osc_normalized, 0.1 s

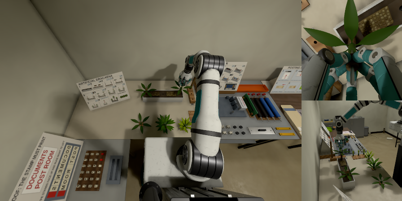R 715 -112 240, -1 1 -100, 99 11 -1, 15, tips 0 -15 146, 16 -6 146, 10 13 146, -9 11 146, -14 -5 146. Base. Head 0 57. Camera 14 186 1049, 54 0 -84, 0 -100 0

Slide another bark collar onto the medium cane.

[0.000, -0.002, -0.051, 0.000, 0.000, 0.000, 1.00, 0.000, 0.000, 0.000, 0.006, 0.010, 0.000, 0.000, 0.000, 0.000, -0.005, 0.006, 0.006, 0.000, 0.000, 0.000, 0.000, 0.000, 0.000, 0.000, 0.000]
